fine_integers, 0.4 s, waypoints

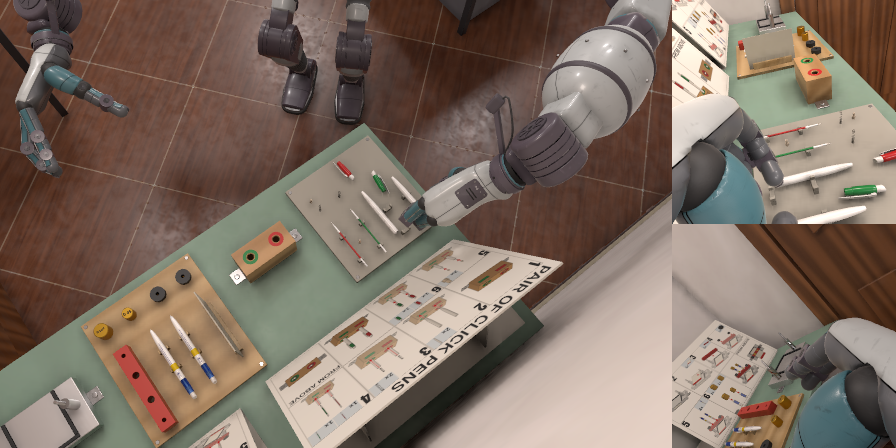R 760 -261 962, 53 81 -26, 84 -54 1, 119, tips 21 -14 152, 30 130 154, 6 130 155. L 738 314 867, -23 -30 -93, -79 62 0, 14, tips 24 -33 134, 26 -81 135, 8 -54 93. Base. Camera 1156 226 1838, -34 -5 -94, -17 99 0
76043,-26129,96248,-18619,-10167,-14271,11900,2138,-1365,15189,2988,12964,15358,578,13029,15450,73848,31396,86657,12207,-25058,2419,1425,2390,-3311,13366,2590,-8114,13523,829,-5439,9282,0,0,0

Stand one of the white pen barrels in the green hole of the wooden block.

75975,-26049,96259,-18640,-10151,-14281,11900,2125,-1353,15192,2996,12954,15362,572,13022,15453,73454,31327,85857,12190,-25110,2440,933,2440,-3553,13219,2639,-7813,13422,830,-5436,9184,-23,25,-4
